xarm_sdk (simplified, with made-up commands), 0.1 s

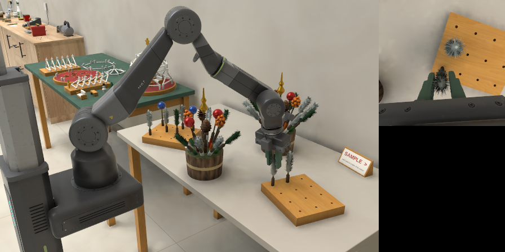R 580 -308 122, 17 2 -99, 14 -99 0, 26. Base. Camera -312 -1103 756, 52 76 -39, 82 -57 -3
arm.set_servo_cartesian([580.5, -307.6, 121.5, 179.7, -9.7, 7.8])
arm.set_gripper_position(198)
base.move(0.0, 0.0, 0.0)

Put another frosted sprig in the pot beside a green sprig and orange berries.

arm.set_servo_cartesian([581.0, -306.5, 151.5, 180.2, -9.4, 7.7])
arm.set_gripper_position(175)
base.move(-0.1, 0.1, 0.0)
